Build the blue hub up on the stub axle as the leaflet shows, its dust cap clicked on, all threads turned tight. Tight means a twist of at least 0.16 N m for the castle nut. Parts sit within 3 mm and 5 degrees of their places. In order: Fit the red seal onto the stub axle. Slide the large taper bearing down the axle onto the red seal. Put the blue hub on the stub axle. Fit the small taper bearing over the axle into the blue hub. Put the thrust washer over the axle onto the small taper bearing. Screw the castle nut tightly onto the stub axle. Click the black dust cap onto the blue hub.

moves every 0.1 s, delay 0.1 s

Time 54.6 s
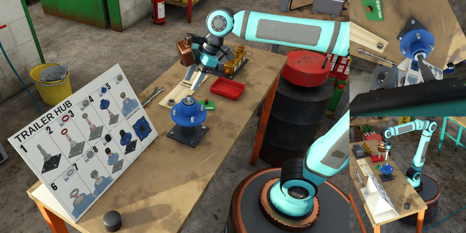C542 R508652469469594483549501413054

R474509545511462484497
R475513546512462485500
R475521545513462487500
R477535543514464489500
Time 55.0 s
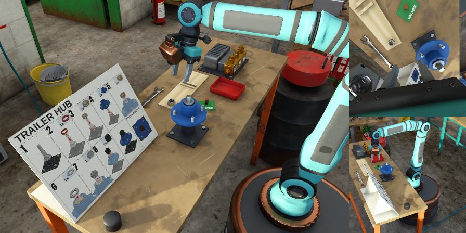C542 R500655481488598486577501436051

R480549538513467491500
R485561529512474494500
R490566520509481496500
R495559511506488498500
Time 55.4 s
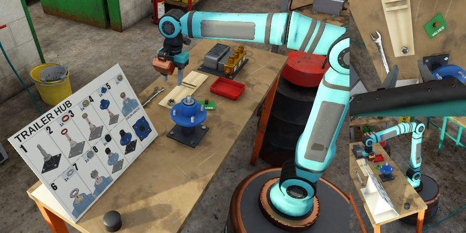C542 R494675492499600498594500465051

R499547505
R501529502
R502514500501499500500
hold
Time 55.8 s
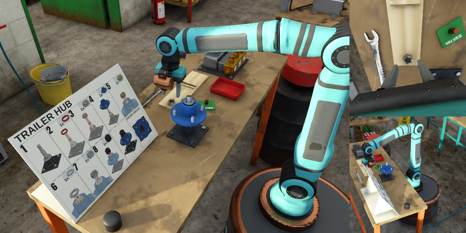C542 R493685493500600500595500469051

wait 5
R501498501
hold
hold
R502511500
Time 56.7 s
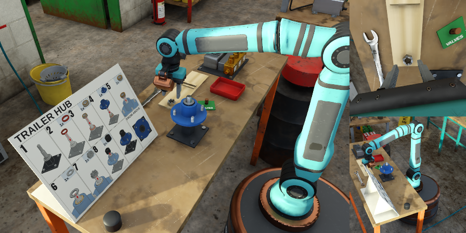C542 R493685493500600500595500469051

R502523500500499500500
R502529500
R501526500
R501516500
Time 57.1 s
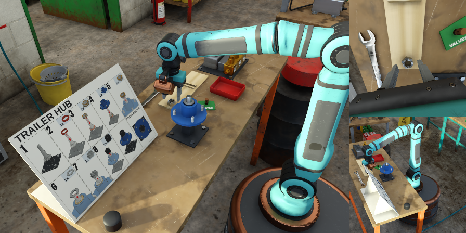C542 R493692493500600500595500470051

hold
hold
hold
R501498500500500500460
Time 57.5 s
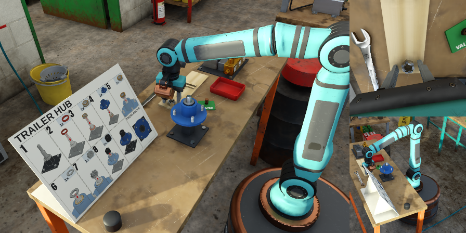C542 R493695493500600500595500470051

R501498500500500500460
R501498500500500500460
R501499500500500500471
hold
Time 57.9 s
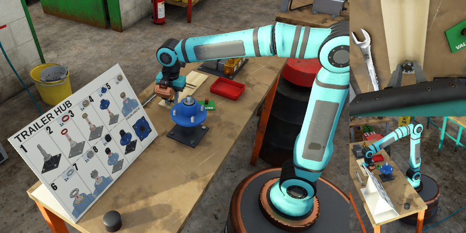C542 R493695493500600500595500470029

hold
R502483498500498501500
R503467496500496501500
R505449490500493501500
R508441483500490500500
R511440474500488500500
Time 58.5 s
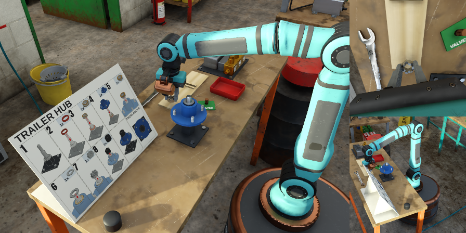C542 R494683491499600500597501476029

R514441467500486499500
R516443462500485500500
R516445460500484500500
R517446459500484500500
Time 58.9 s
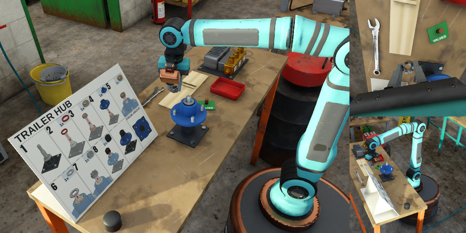C542 R499665480500600501600500491029

R517448458499484500500
R518456457499485500500
R518466456499487500500
R518480457500490500500
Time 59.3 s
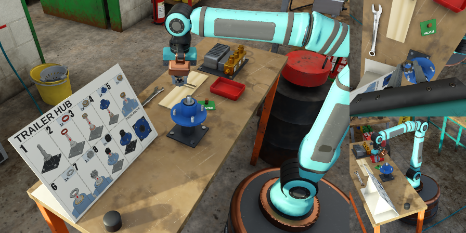C542 R504651467499600500600501508029

R517491459500492500500
R515500464500494500500
R513504470
R509504480499497500500
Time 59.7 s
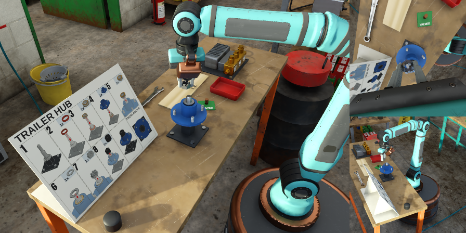C542 R509649455500600501599500516029

R505502489
hold
hold
hold
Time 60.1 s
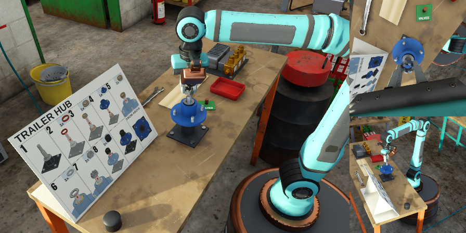C542 R510650453500600500599500517029

R502505499
R502512499
R502516499
R501516500
R501514500
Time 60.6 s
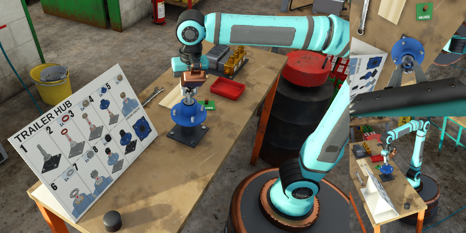C542 R510654452500600500599500517029

R501512500
R501508499
hold
hold
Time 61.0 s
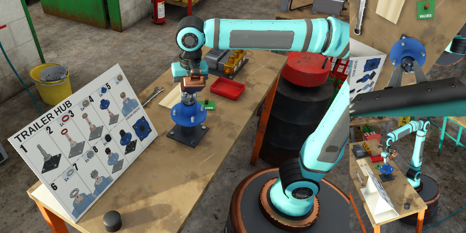C542 R510658452500600500599500517029

hold
R501500500500502500500
R501500500500504500500
R501500500500509500500
R501500500500516500500
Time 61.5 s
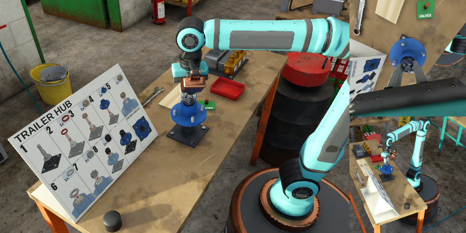C542 R510658452500600500599500514029

R501500500500534500500
R501500500500553500500
R501500500500567500500
R501500500500574500500
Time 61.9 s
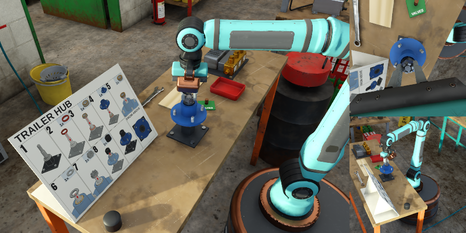C542 R510658452500600500598500478029

R501500500500576500500
R500500500500577500500
R500500500500577500500
R500500500500578500500
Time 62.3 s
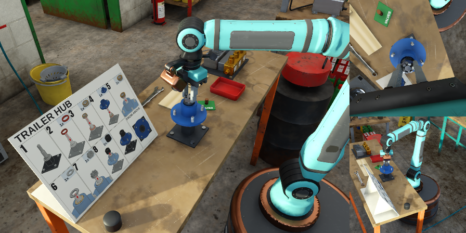C542 R510658452500600500542500409029

R500500500500578500500
R500500501500578500500
R500500501500577500500
R500500501500577500500
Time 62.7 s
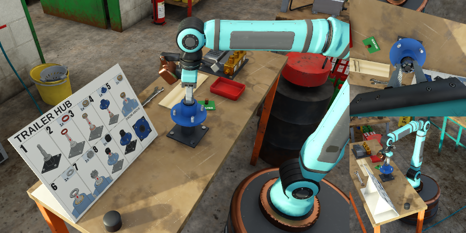C542 R510658452500600500461500408029

R500500501500577501500
R500500502500577501500
R500500502500578501500
R500500502500578501500
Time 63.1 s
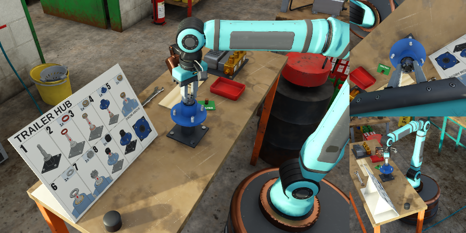C542 R510658452500600500410500457029

R500500502500578500500
R501500502500577500500
R501500502500577500500
R501500502500577500500
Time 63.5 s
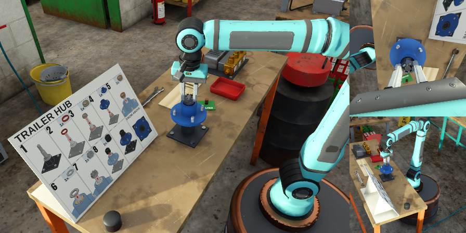C542 R510658452500600500412500547029

R501500502500577500500
R502500502500574500500
R502500502500554500500
R502500502500532500500
